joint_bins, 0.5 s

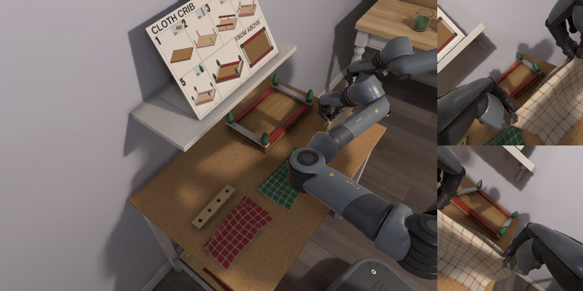R joints 99 91 -112 117 71 -35 46, 598 -298 184, -1 0 -100, 98 20 -1, 0, tips 16 36 124, 24 50 125, 6 49 124, -14 43 57. L joints 80 23 -76 98 46 -92 96, 560 -112 182, -1 2 -100, -99 -10 1, 0, tips 16 -35 124, 24 -51 125, 6 -49 125, -14 -43 56. Torso joints 643. Base. Camera 106 648 1058, 54 -33 -77, -61 -79 -9

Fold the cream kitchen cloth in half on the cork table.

116 103 130 103 125 139 134 0 128 128 128 128 128 128 128 128 128 128 128 128 123 124 122 106 122 146 118 0 128 128 128 128 128 128 128 128 128 128 128 128 128 128 128 128
